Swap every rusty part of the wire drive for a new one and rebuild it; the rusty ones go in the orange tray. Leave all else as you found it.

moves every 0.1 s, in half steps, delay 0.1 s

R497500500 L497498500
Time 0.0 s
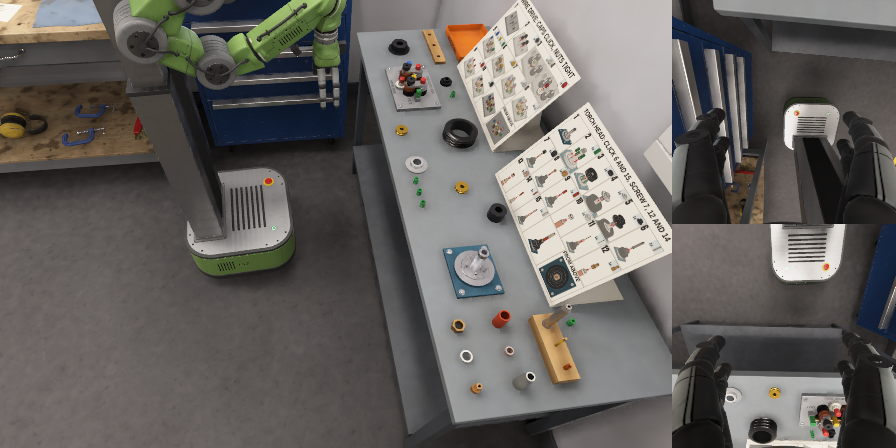C556 R499697497500600500483500598126t518426647i518574647m482574647r482426647e431662473 L492702593500600500517500402126t518574647i518426647m482426647r482574647e422664572

hold
L499500499
R499498499
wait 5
L500496500
R496500498 L510486493500500497500
R493502498 L528474486502500493500
R492502497 L547458477502500487500
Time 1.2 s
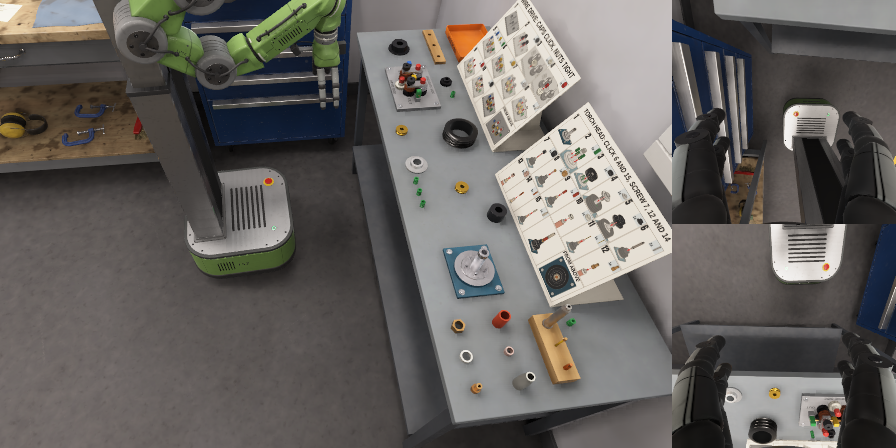C556 R498697497500600500483500598126t518426647i518574647m482574647r482426647e431662473 L493701592501600500517500402126t518574647i518426647m482426647r482574647e422664573

R490502495 L560442471502502485500
R488504495 L568434465501502483500
R486506494 L574432463501502483500
R485506495 L576432462502500482500
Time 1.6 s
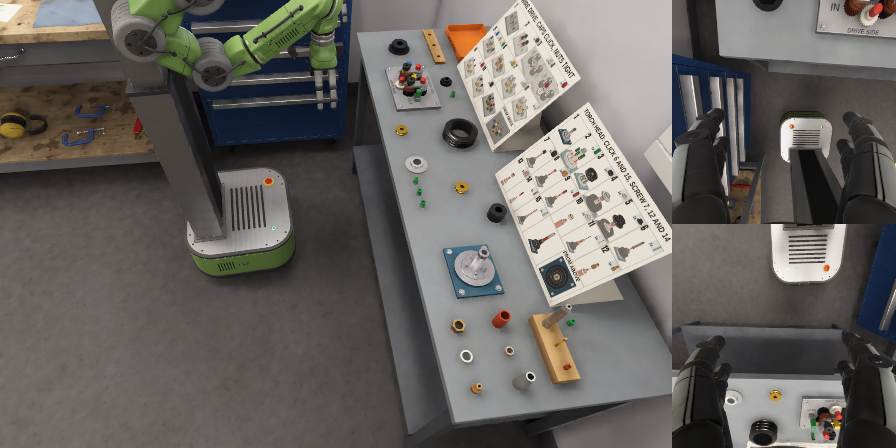C556 R496698496500600500482500598126t518426647i518574647m482574647r482426647e429663472 L507689586512599502516500401126t518574647i518426647m482426647r482574647e429659573

R485504495 L579434462501502480500e557486495
R483506493 L580440460503502479500
R483506493 L582444459503502479500
R483506493 L584450459501500477500
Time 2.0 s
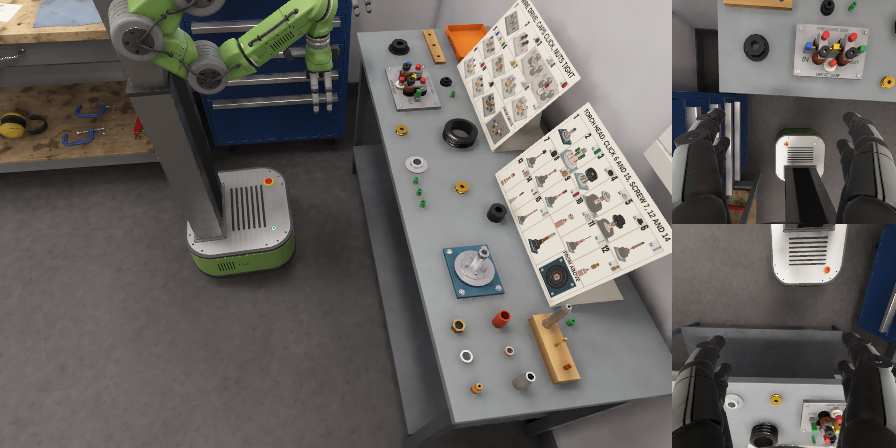C556 R493700495500600500482500598126t518426647i518574647m482574647r482426647e426664471 L525676578525597504515500401126t518574647i518426647m482426647r482574647e442655572

R483506493 L589454458503500476500
R483506493 L590458457503502476500
R483506493 L590462457503502476500
R483506493 L592468455503502476500
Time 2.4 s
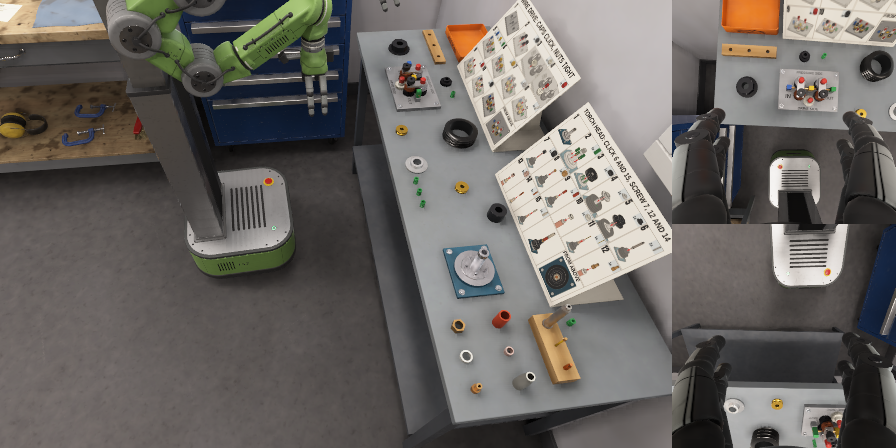C556 R490701494500600500483500598126t518426647i518574647m482574647r482426647e423666470 L545666569539592505515499401126t518574647i518426647m482426647r482574647e455652569

R483506493 L592472455504502475500
R485506495 L593474454503502473500
R485506495 L593476457503502473500
R488504495 L590476460504502475500
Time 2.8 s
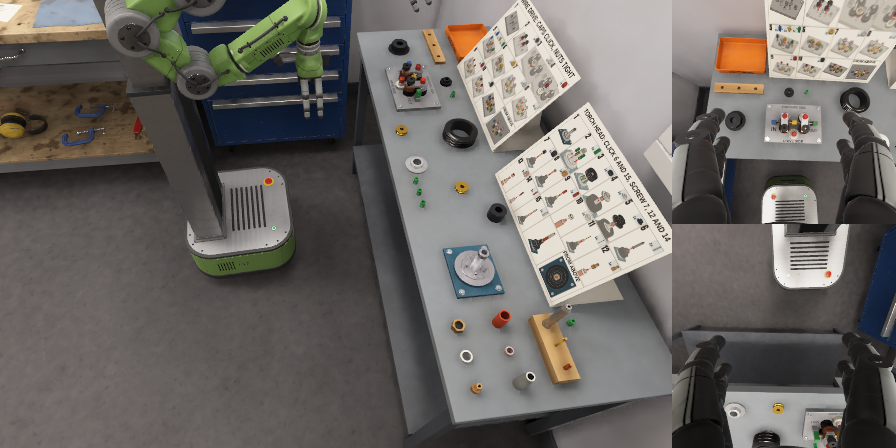C556 R487703492500600500483500598126t518426647i518574647m482574647r482426647e420667469 L565660559553585507514499401126t518574647i518426647m482426647r482574647e467650564

R489504497 L581478462504502478500
R490502498 L568482468504500480500
R490502498 L552488475501500483500
L536490484501502486500
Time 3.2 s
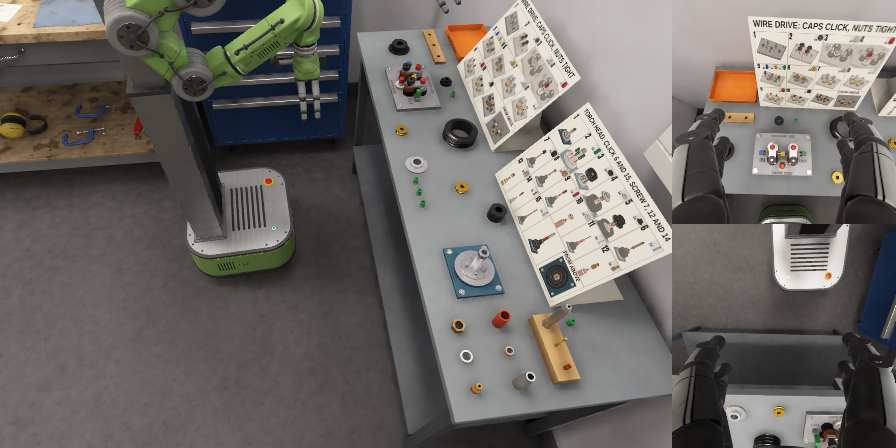C556 R486703491500600500483500598126t518426647i518574647m482574647r482426647e417667468 L582656551564577509513500401126t518574647i518426647m482426647r482574647e476646559

L522494491
L509496498
L500500500500500497500
L499500501
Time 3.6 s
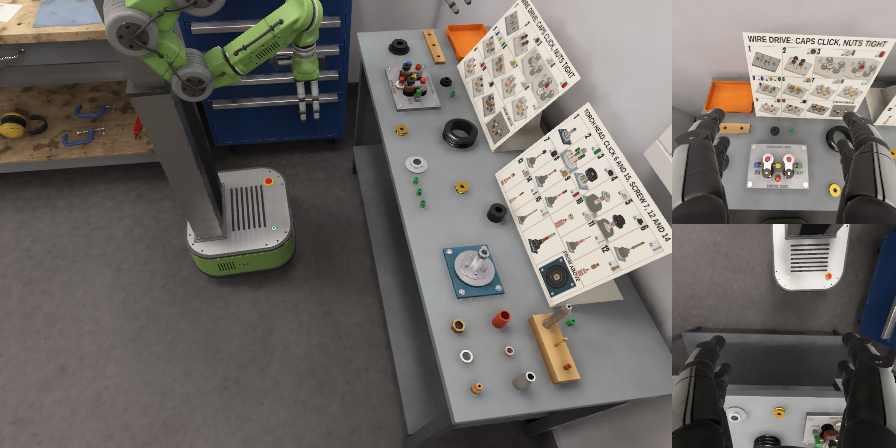C556 R485704491500600500483500598126t518426647i518574647m482574647r482426647e417668468 L587654549567574508512500401126t518574647i518426647m482426647r482574647e478645558

hold
hold
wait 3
R496498501 L494498503
hold
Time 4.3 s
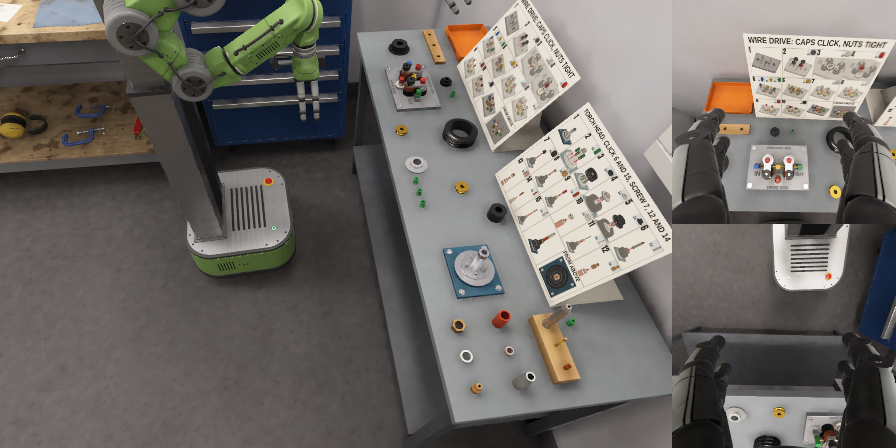C556 R485704491500600500483500598126t518426647i518574647m482574647r482426647e417668468 L587655549568573508512500401126t518574647i518426647m482426647r482574647e478645558

hold
hold
R499498501 L499496501
R499488501e501488501 L499488501e503490500
R499472501e500472500 L497472503e503478500
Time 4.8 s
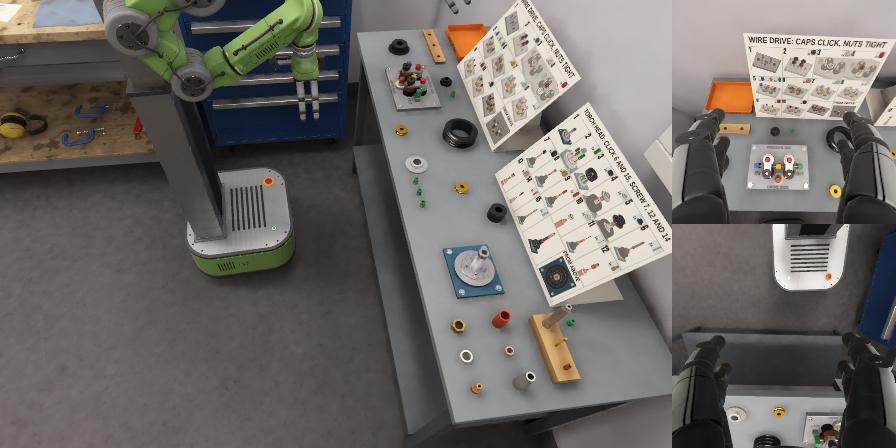C556 R485703491500600500483500598126t518426647i518574647m482574647r482426647e417667468 L587654549568573508512500401126t518574647i518426647m482426647r482574647e478646558

R497456500e501460501 L496456501e504464499
R497452500e501456501 L496452501e504458499
R499456501e501456501 L497454500e503456500
R497466503e500464500 L497464500e500460500
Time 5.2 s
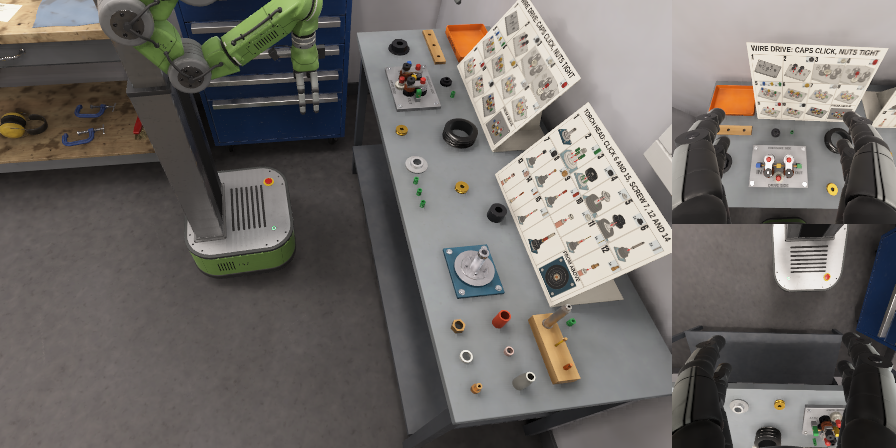C556 R485695491500600500483500598126t518426647i518574647m482574647r482426647e417660468 L587647550568573509512500401126t518574647i518426647m482426647r482574647e478639558

R499480501e500480500 L499480501e497474500
hold
hold
hold
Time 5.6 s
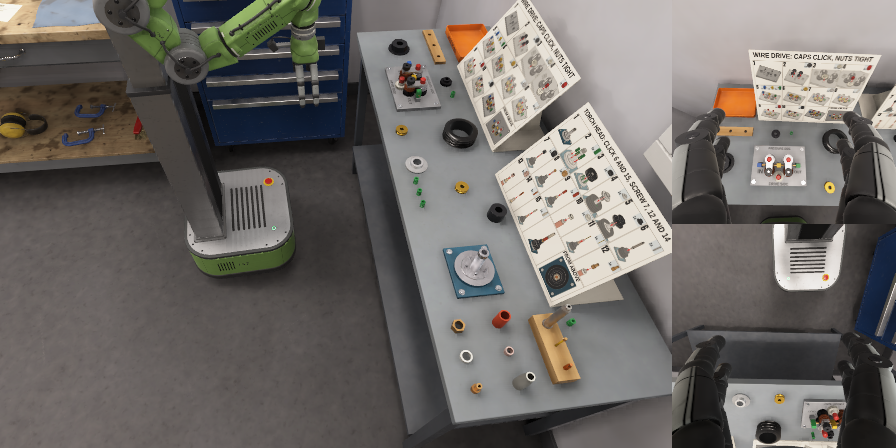C556 R485691491500600500482500598126t518426647i518574647m482574647r482426647e417655468 L587642550568573508512500401126t518574647i518426647m482426647r482574647e478633558

hold
hold
B501501497
B502502490
B503503482
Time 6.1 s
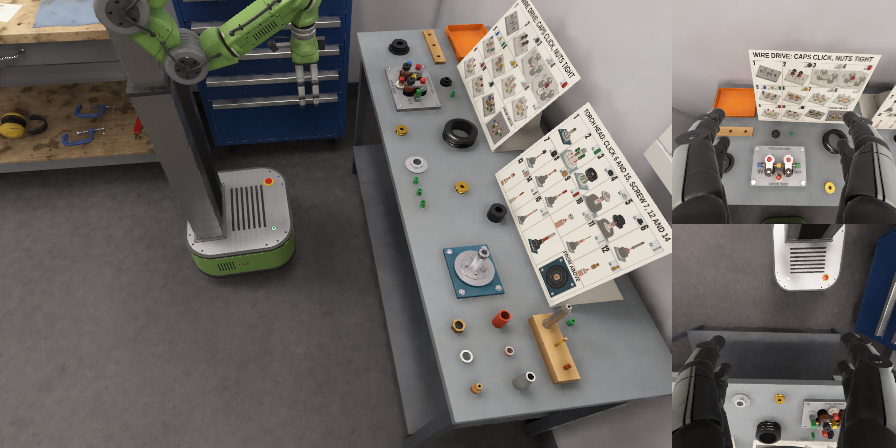C556 R485691491500600500483500599126t518426647i518574647m482574647r482426647e417655468 L587642549568573508512500401126t518574647i518426647m482426647r482574647e478634558

R499500501 L499500501 B505504474
B507506466
B508507458
B509509450
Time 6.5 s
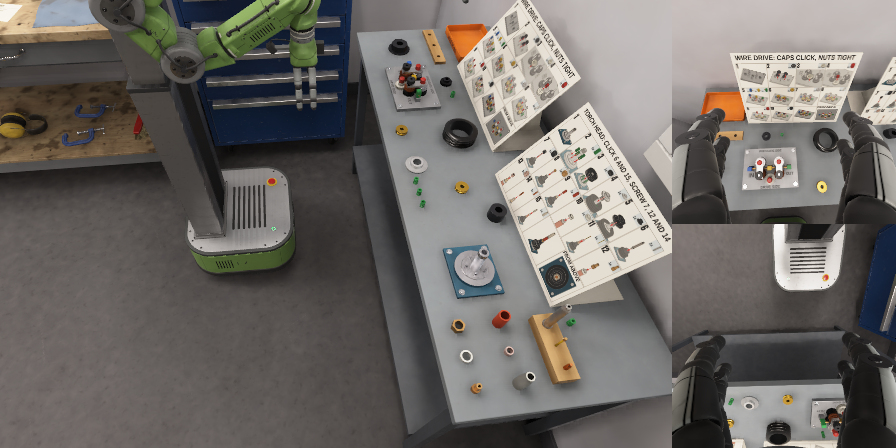C556 R484691488500600500490500599126t518426647i518574647m482574647r482426647e415655469 L590642538568573503505500400126t518574647i518426647m482426647r482574647e483634554

B511510444
B512511438
B513511432
B514512427
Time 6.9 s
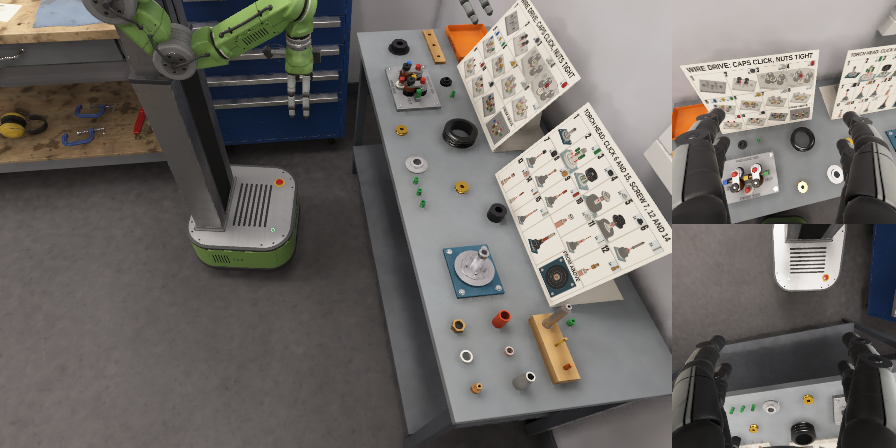C556 R482691480500600500506500600126t518426647i518574647m482574647r482426647e410655473 L595642512568573492489500401126t518574647i518426647m482426647r482574647e491634546

B515512424
B516513421
B517514418
B517514416
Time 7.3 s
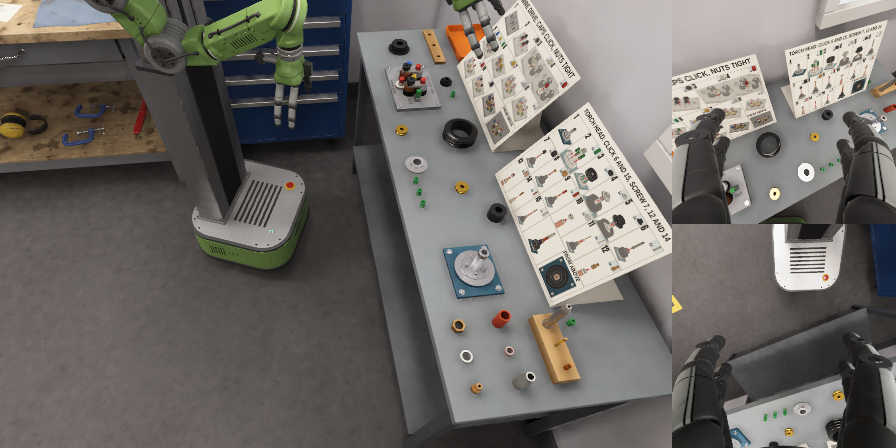C556 R477691469500600500528500596126t518426647i518574647m482574647r482426647e406655479 L594642476564573478467500406126t518574647i518426647m482426647r482574647e500633532

B517514415
B517514415
B516514416
B516513418
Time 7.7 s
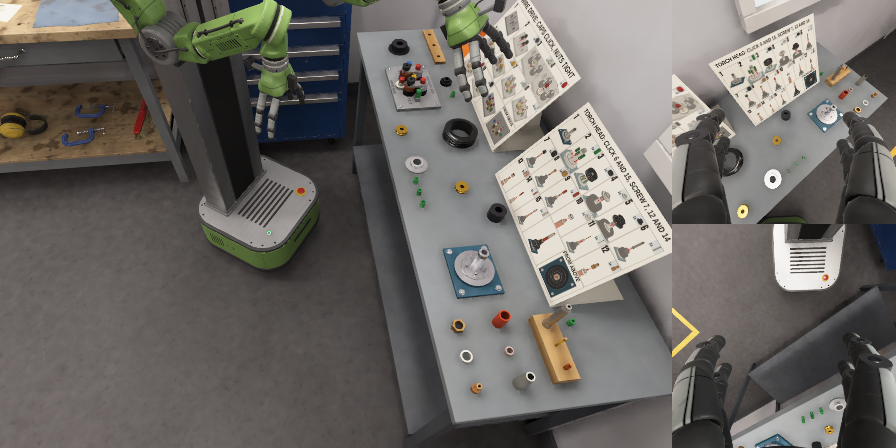C556 R468691458500600500554500584126t518426647i518574647m482574647r482426647e401655488 L582642432555573461442500419126t518574647i518426647m482426647r482574647e508633509

B516513421
B515513424
B514512428
B513511432
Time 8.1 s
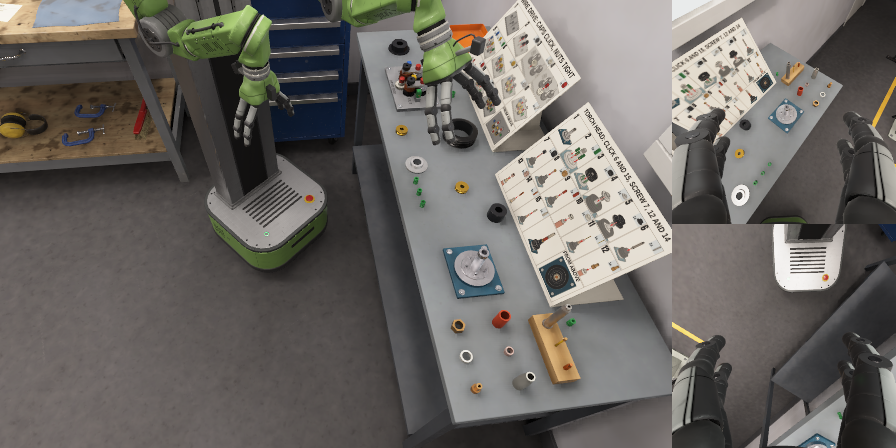C556 R459691452500600500570500572126t518426647i518574647m482574647r482426647e400655494 L566642403546573450427500432126t518574647i518426647m482426647r482574647e509633496

B512511438
B511510444
B510508451
B508507458
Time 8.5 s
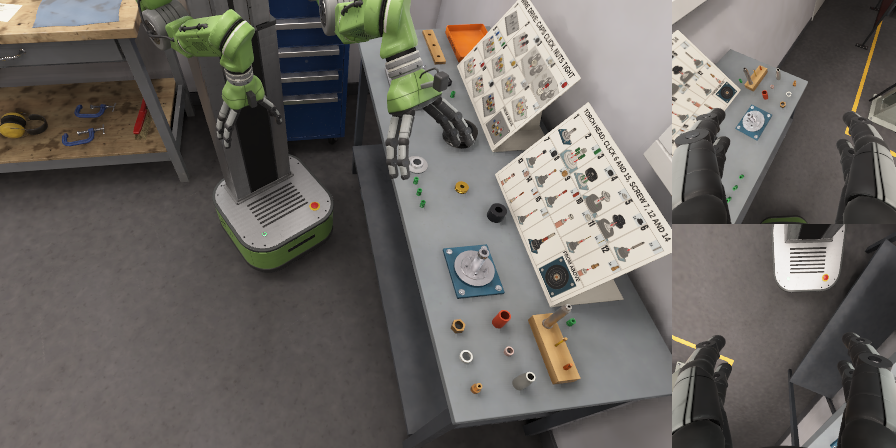C556 R451691448500600500582500557126t518426647i518574647m482574647r482426647e400655500 L546642380536573442415500447126t518574647i518426647m482426647r482574647e508634482

B506506466
B505505474
B503503482
B502502490
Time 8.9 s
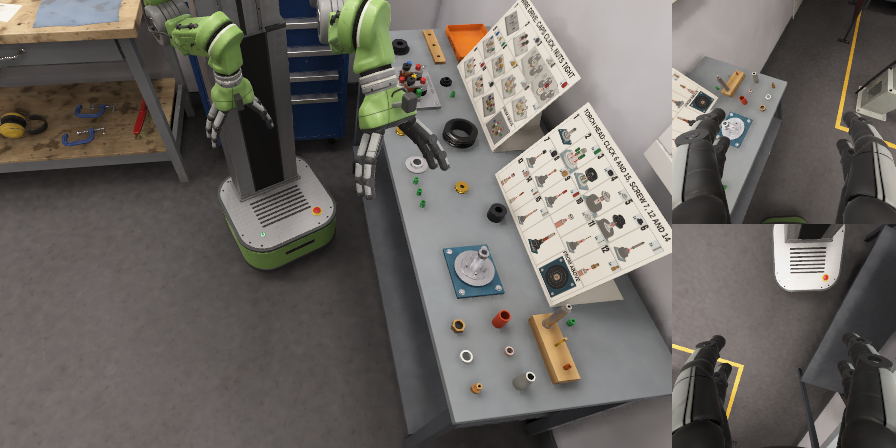C556 R445691447500600500588500548126t518426647i518574647m482574647r482426647e401655504 L533642369530573439410500456126t518574647i518426647m482426647r482574647e506634475

hold
hold
hold
L506506524503504497500t500494500i500506500m500506500r500494500
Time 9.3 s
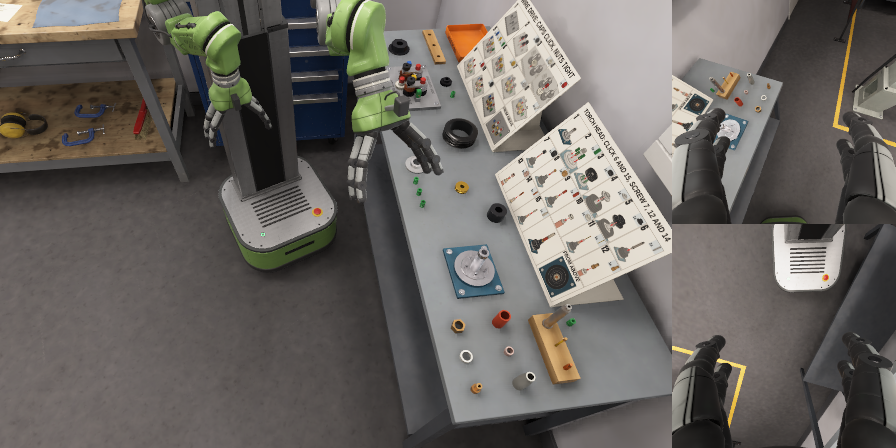C556 R445691447500600500588500547126t518426647i518574647m482574647r482426647e401655505 L531642368529573438409500458126t518574647i518426647m482426647r482574647e505634473

L512514549509510495500t500489500i500511500m500511500r500489500
L518520568512514492500t500488500i500512500m500512500r500488500
L521524580513516491500t500491500i500511500m500511500r500489500
L527530594516518491500t500493500i500511500m500511500r500489500
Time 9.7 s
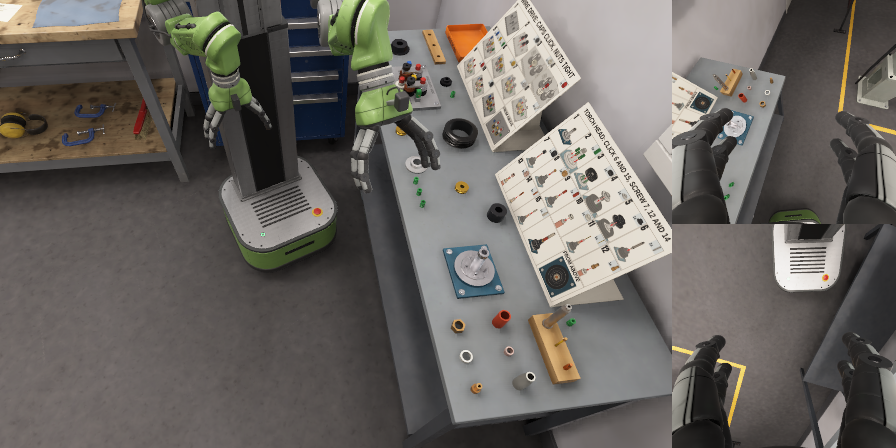C556 R445691446500600500588500547126t518426647i518574647m482574647r482426647e401655504 L534646378528576441407507465109t518562647i518438647m482438647r482562647e507640482

L529534601519522488500t500495500i500511500m500511500r500489500
L528536604519524488500t500495500i500511500m500511500r500489500
L527536605520524490500t500494500i500511500m500511500r500489500
L527534605520522490500t500493500i500511500m500511500r500489500
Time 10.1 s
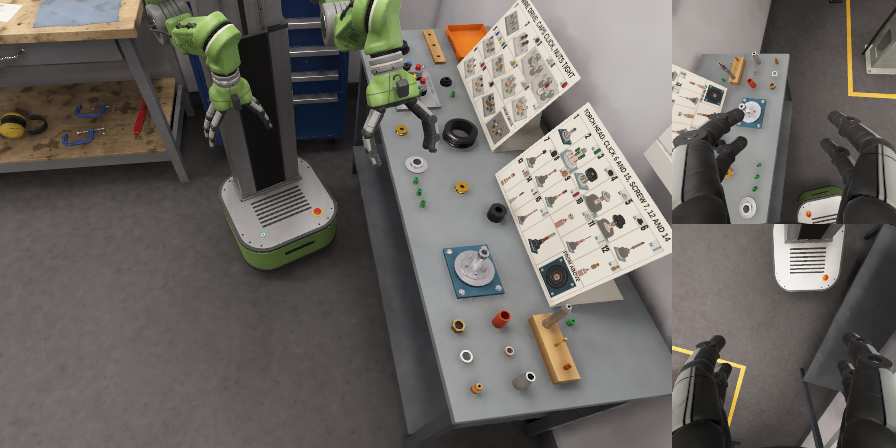C556 R445691447500600500588500547126t518426647i518574647m482574647r482426647e401655504 L538652396525580445404516480091t518556647i518449647m482449647r482551647e509647492

L527536605519524491500t500492500i500511500m500511500r500489500
L527536605519524491500t500491500i500512500m500512500r500488500
L530536605519524491500t500491500i500512500m500512500r500488500e499526562
L528536604519524491500t500491500i500512500m500512500r500488500e498524561
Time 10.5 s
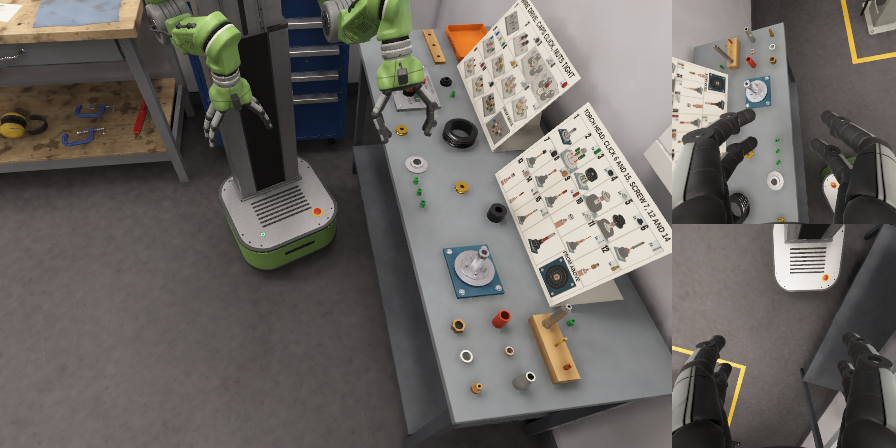C556 R445691447500600500588500547126t518426647i518574647m482574647r482426647e401655504 L544660418522584451403525499069t518547647i518462647m482462647r482538647e509653507

L528536604519526491500t500490500i500512500m500512500r500488500e492520560
L527536605519526494500t500488500i500507500m500507500r500493500e490516560
Re500498500 L527536605519526494500t500488500i500506500m500506500r500494500e488518556
L527536605519526494500t500487500i500504500m500504500r500496500
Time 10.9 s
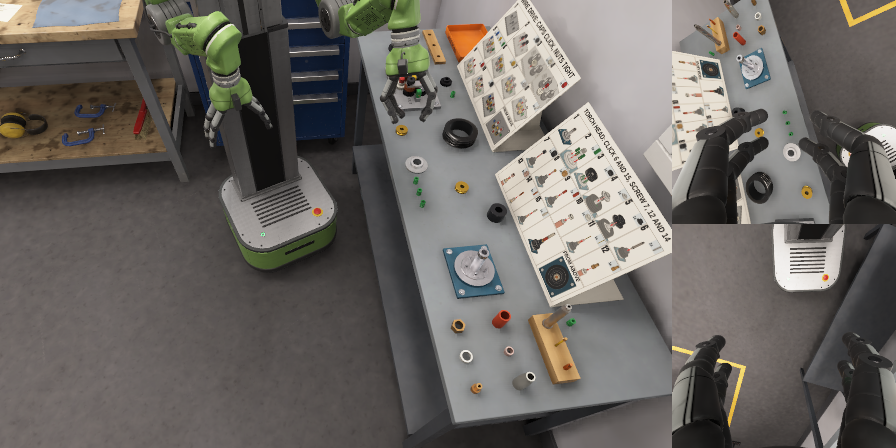C556 R445691447500600500588500547126t518426647i518574647m482574647r482426647e401655504 L550669443519589459407530523041t518532647i518475647m482475647r482525647e507659524

L527536605519526494500t500495499i500509498m500509498r500491498
L527536605517526495500t500483494i500527489m500527489r500473489
L527538605517526495500t500498499i500502499m500502499r500498499
L527538605517528495500t500487496i500512495m500512495r500488495
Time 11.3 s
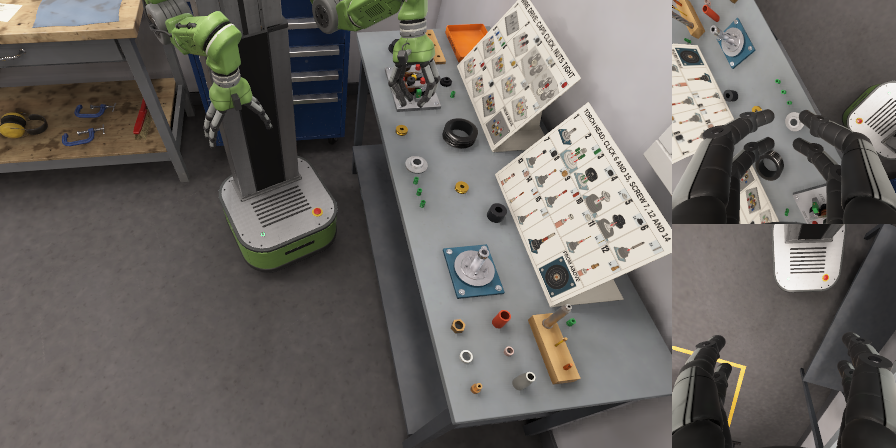C556 R445691447500600500588500547126t518426647i518574647m482574647r482426647e401655504 L555676462516592465414530541020t518522646i518486645m482486645r482514645e504661532

L527536605516528497500t500505503i500485505m500486505r500514505
L527536605516528497500
L528538604516528497500i500488504
L500500500500500500500
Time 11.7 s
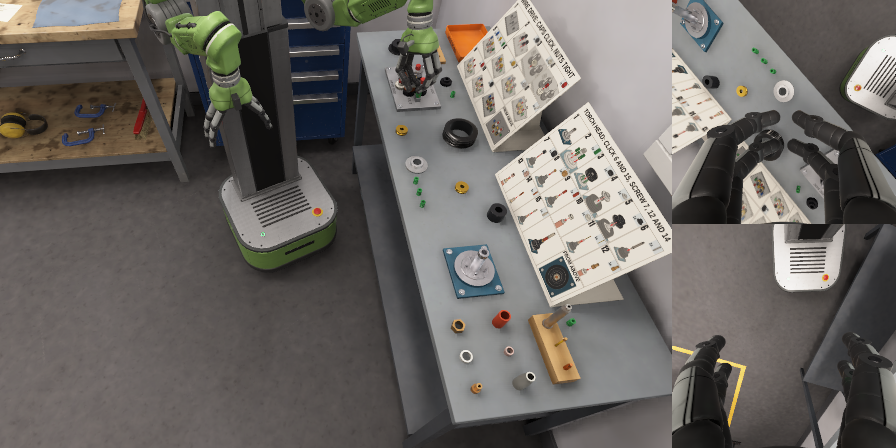C556 R445691447500600500588500547126t518426647i518574647m482574647r482426647e401655504 L561683483512595472424527559018t518518646i518484645m482485645r482516645e498663538

hold
hold
L499498501
hold
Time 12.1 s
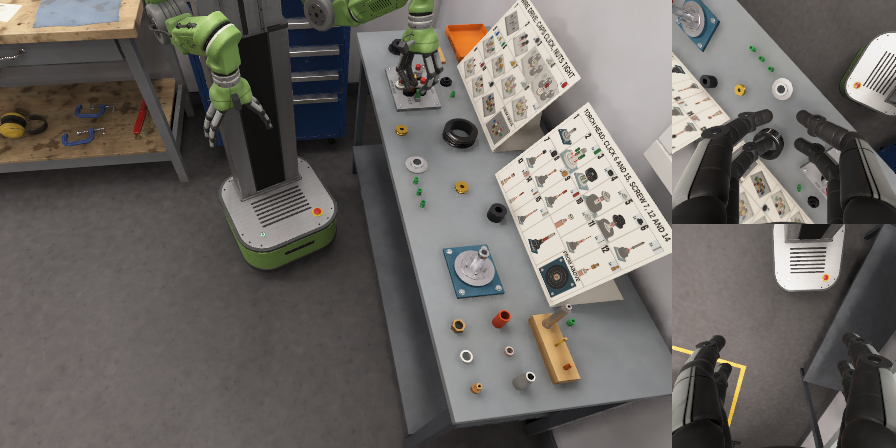C556 R445691447500600500588500547126t518426647i518574647m482574647r482426647e401655504 L561683483512595472424527560026t518521647i518479646m482479646r482521646e498663538

hold
L508504503503504500500
L522510507508508500500e516486491
L539516511514512501500e528480483
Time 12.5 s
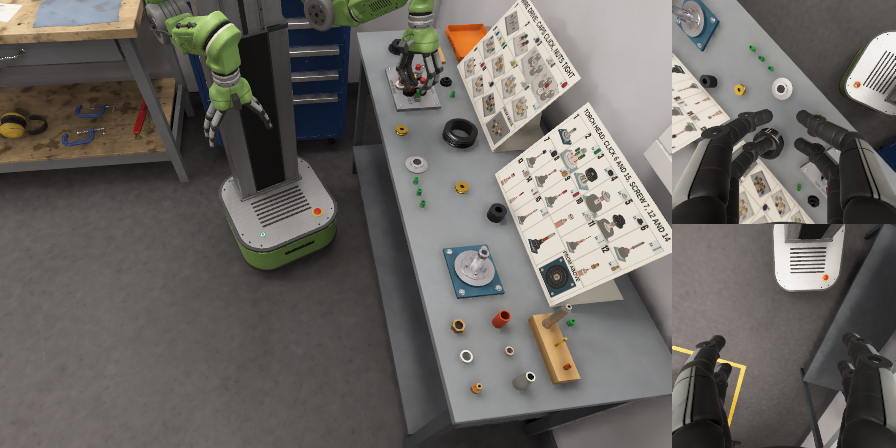C556 R445691447500600500588500547126t518426647i518574647m482574647r482426647e401654504 L562684484512596473426526561026t518521647i518479646m482479646r482521646e500661537

L546522512517516504500e538484477
L550522514517518504500
L549520515515516502500
L549520515517516501500
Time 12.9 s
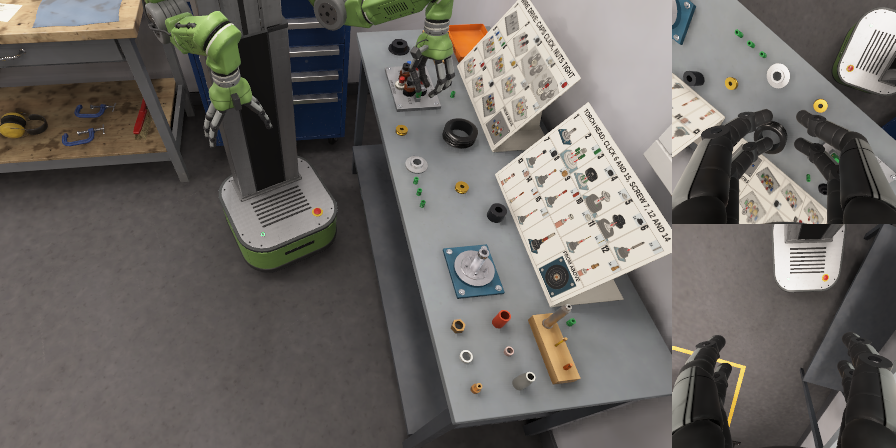C556 R445691447500600500588500547126t518426647i518574647m482574647r482426647e401654504 L572688486506598484433516572026t518521647i518479646m482479646r482521646e509659531

L547520514518516502500
L545518514517516504500
L543516512514516504500
L535514512511514503500
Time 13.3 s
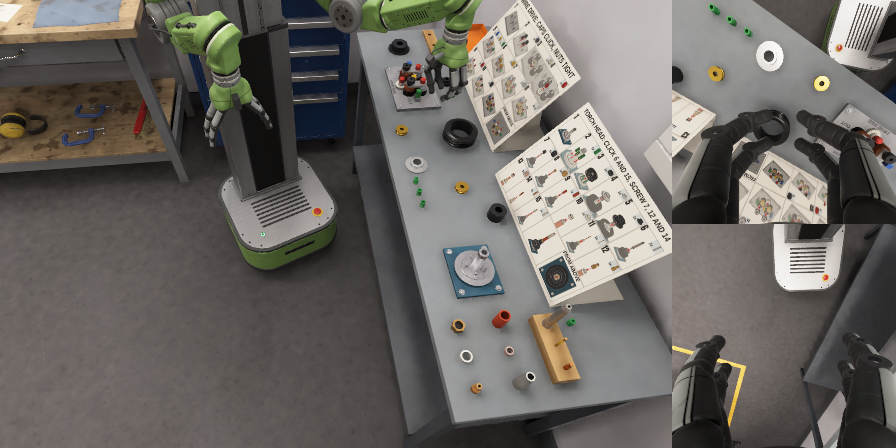C556 R445691447500600500588500547126t518426647i518574647m482574647r482426647e401654504 L581692489502600494441506580026t518521647i518479646m482479646r482521646e517657528

L524508508507508502500
L510504505503504500500
L501500501501502499500
hold
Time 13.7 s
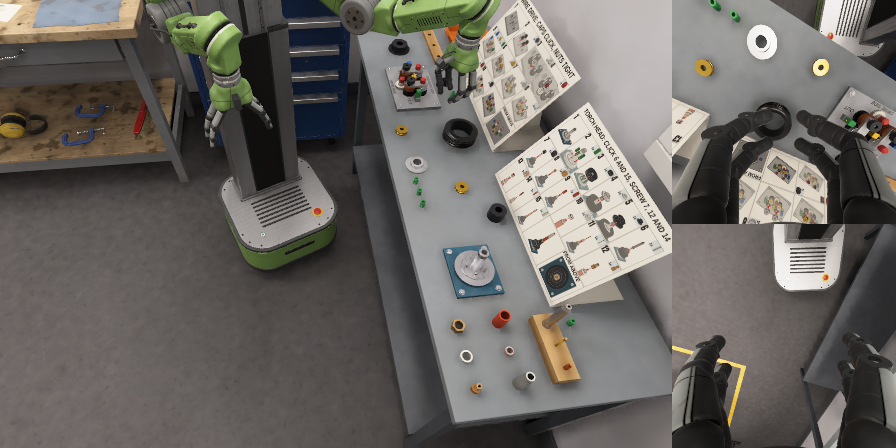C556 R445691447500600500588500547126t518426647i518574647m482574647r482426647e401654504 L587695491499600500447500585026t518521647i518479646m482479646r482521646e522657525

hold
hold
hold
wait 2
L496498501
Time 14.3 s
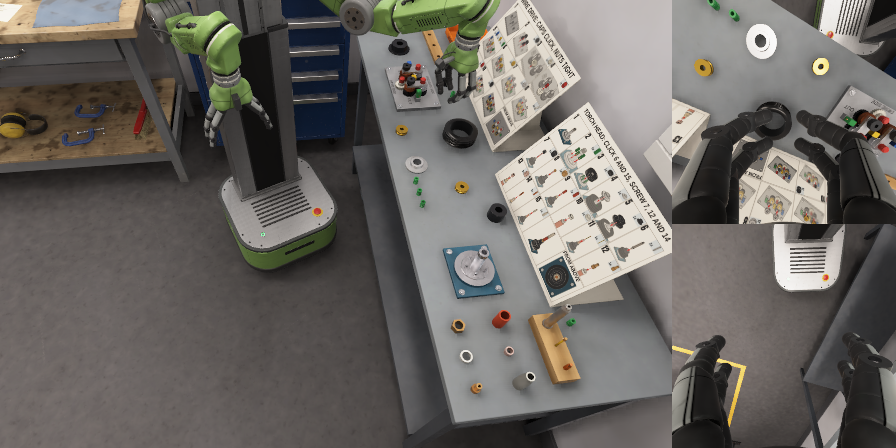C556 R445691447500600500588500547126t518426647i518574647m482574647r482426647e401654504 L587695491500600500447500585026t518521647i518479646m482479646r482521646e522657525

hold
hold
hold
B501499500
B504492502
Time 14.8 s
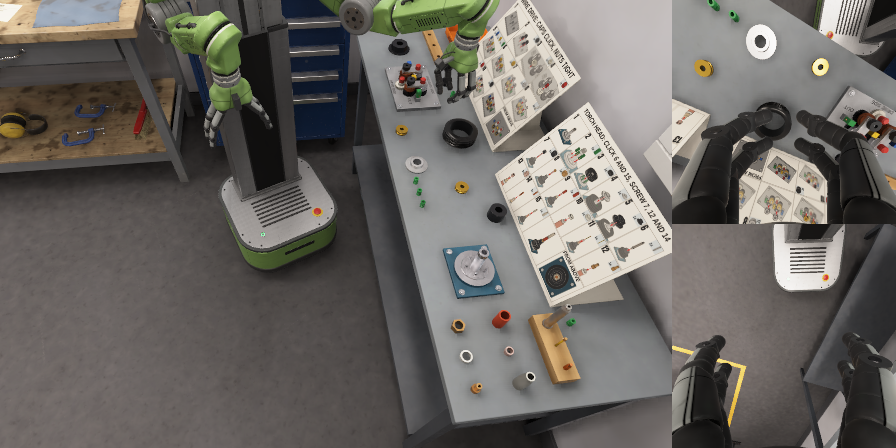C556 R445691447500600500588500547126t518426647i518574647m482574647r482426647e401654504 L586695491500600500447500585026t518521647i518479646m482479646r482521646e522657525

B510482505
B517471509
B523461511
B527454513
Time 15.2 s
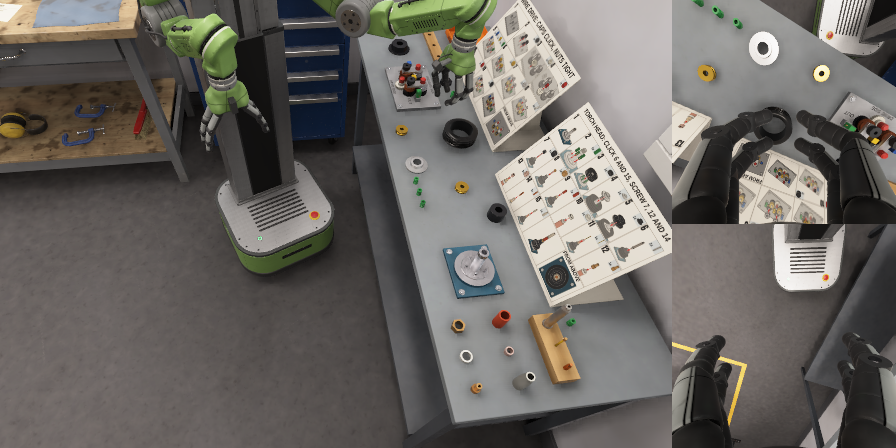C556 R442690441499600499588501548126t518426647i518574647m482574647r482426647e397654497 L583695487500600499445500584026t518521647i518479646m482479646r482521646e517657519

B529450514
B530448514
B530449514
B528452514
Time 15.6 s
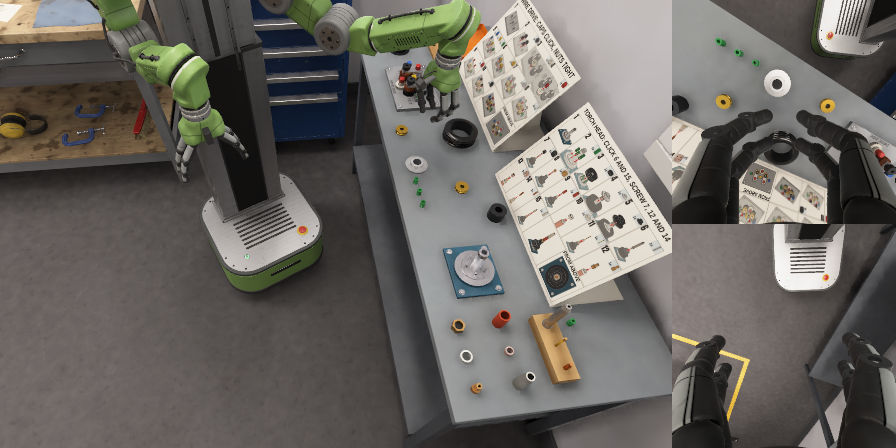C556 R432691417500600500586500552126t518426647i518574647m482574647r482426647e385654473 L570694469500600500442500581026t518521647i518479646m482479646r482521646e505657500

B524458512
B520466509
B514476507
B508487504
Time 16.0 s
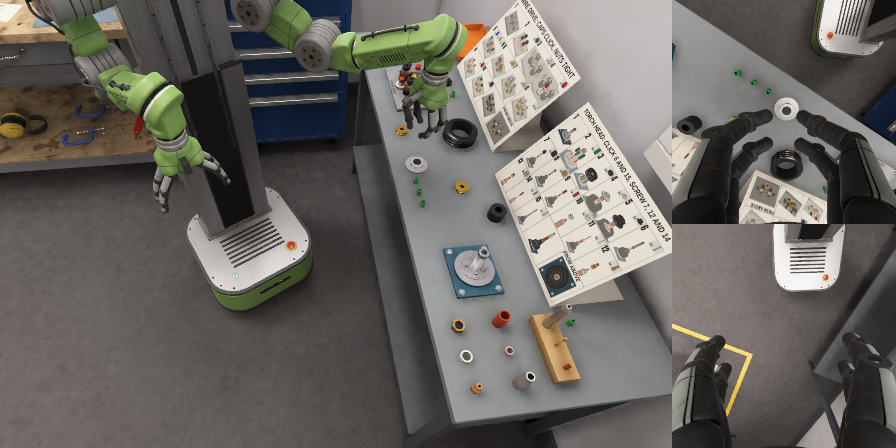C556 R424691397500600500584500555126t518426647i518574647m482574647r482426647e376654452 L561694455500600501439500579026t518521647i518479646m482479646r482521646e494657484

hold
hold
hold
hold
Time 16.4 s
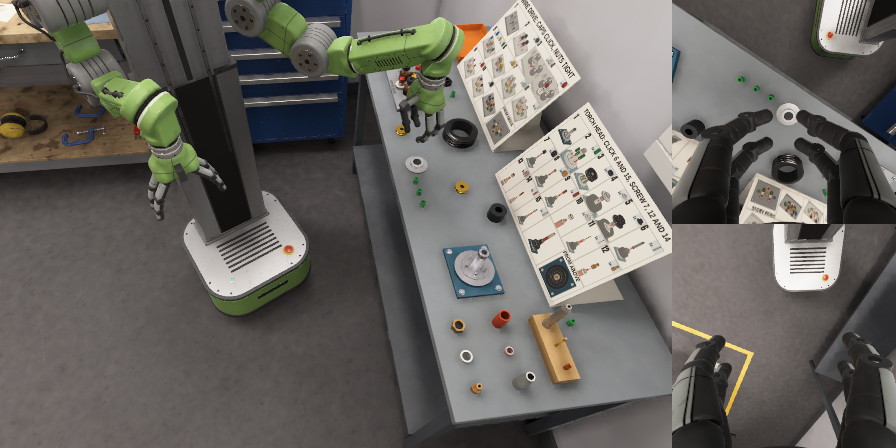C556 R424691395500600500583500556126t518426647i518574647m482574647r482426647e374654448 L560695453500600500438500579026t518521647i518479646m482479646r482521646e493657481

hold
hold
hold
hold
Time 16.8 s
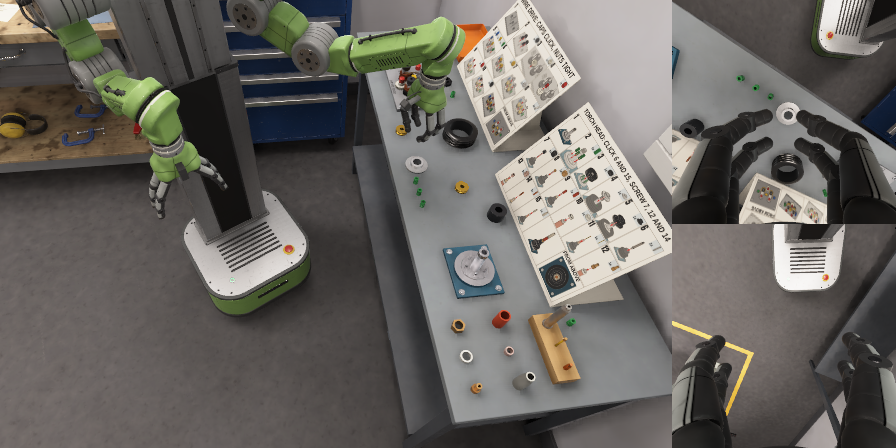C556 R424691395500600500583500556126t518426647i518574647m482574647r482426647e375654448 L560695453500600500438500579026t518521647i518479646m482479646r482521646e493657481

hold
L503502521500502500500
L506504543500506500500e497498511
L511506566500510500500
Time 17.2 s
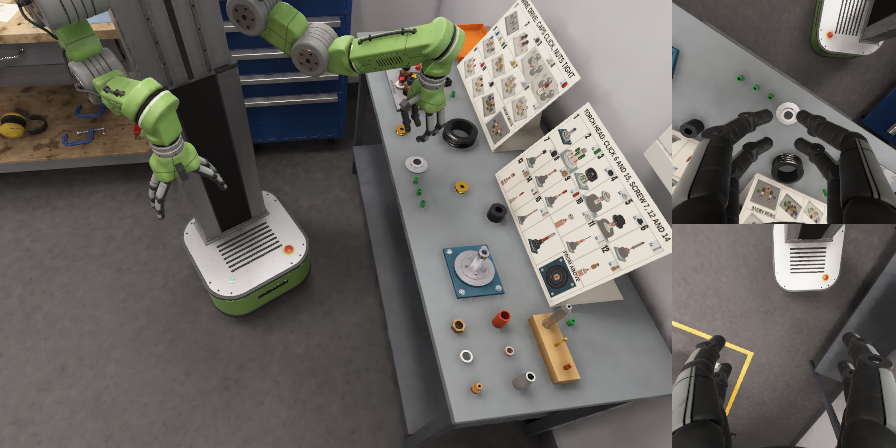C556 R424691395500600500583500556126t518426647i518574647m482574647r482426647e375654448 L560695455500600500439500579026t518521647i518479646m482479646r482521646e493657481

L514508587500512500500
L517510600500514500500
L520510606500516500500
L521512607501516499500
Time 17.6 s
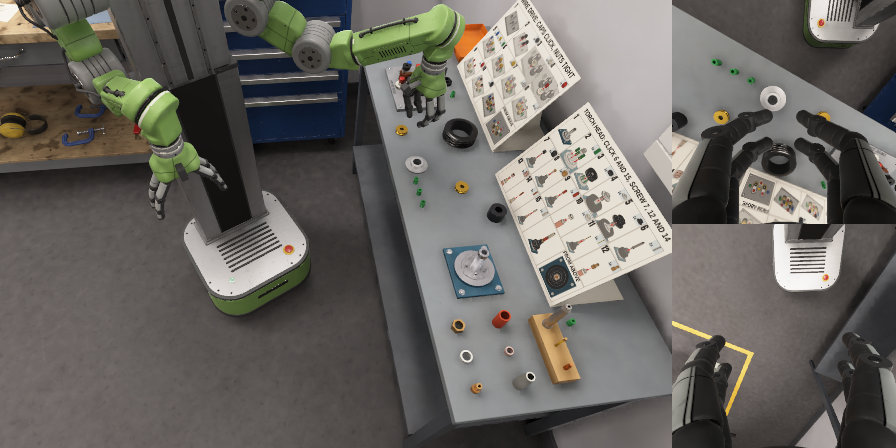C556 R424691395500600500583500556126t518426647i518574647m482574647r482426647e375654448 L564697471499600500446500584026t518521647i518479646m482479646r482521646e492659486

L518512607501514499500
L518510607501514499500
L520510606501516499500
L520510606501516499500
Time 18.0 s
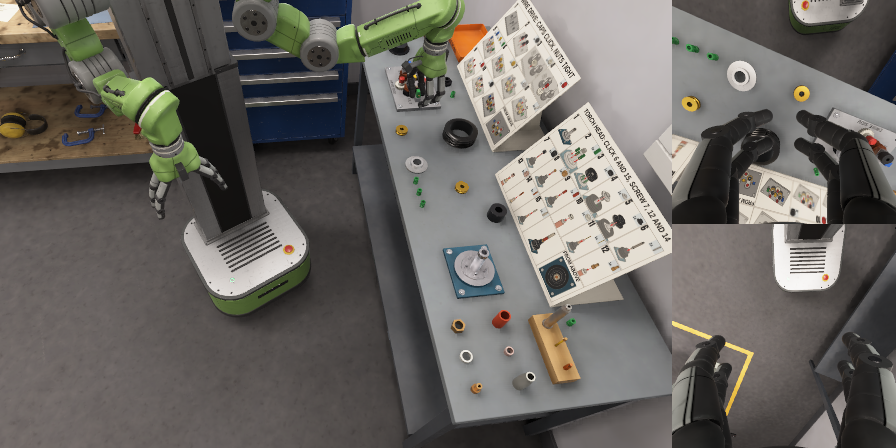C556 R424691395500600500583500556126t518426647i518574647m482574647r482426647e375654448 L568700494500600499455501589026t518521647i518479646m482479646r482521646e495661492

L520510606501516499500
L520510606501516499500
L520510609501514499500
L520510609501514499500
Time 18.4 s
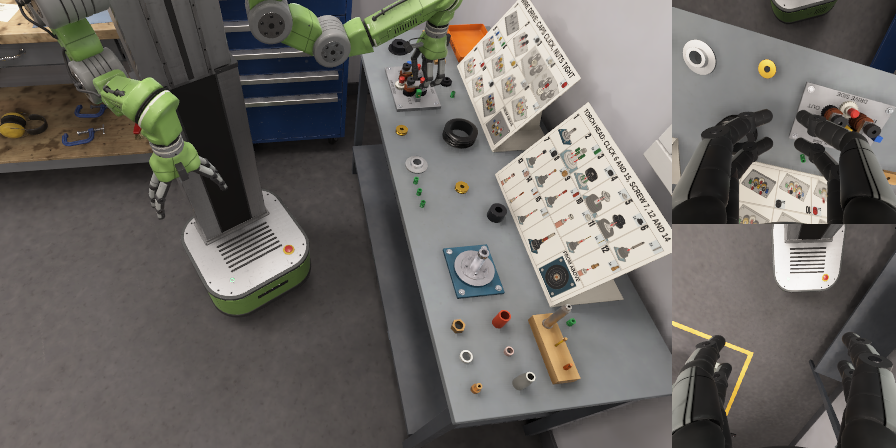C556 R424691395500600500583500556126t518426647i518574647m482574647r482426647e375654448 L572702517500600499466501594026t518521647i518479646m482479646r482521646e501663499

L520510606501516499500
L518510604503516497500
L518510604503514497500
L519508599501514499500
